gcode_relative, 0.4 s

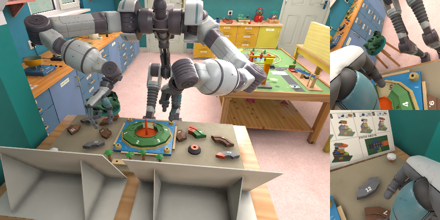R 652 -206 78, 31 27 -91, 63 -77 -1, 27, tips 21 25 153, 22 91 154, 9 54 93. L 633 99 148, 8 -14 -99, 88 48 0, 35, tips 21 -20 153, 22 -95 154, 9 -54 93. Base. Camera 1430 183 648, -85 -10 -52, -12 99 0

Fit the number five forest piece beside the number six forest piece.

T1 G91 G1 X0.0 Y0.0 Z0.0 A0.0 B0.0 C0.0 S27.4
T2 G91 G1 X-23.4 Y85.0 Z-26.9 A-3.3 B-1.5 C-39.6 S34.9
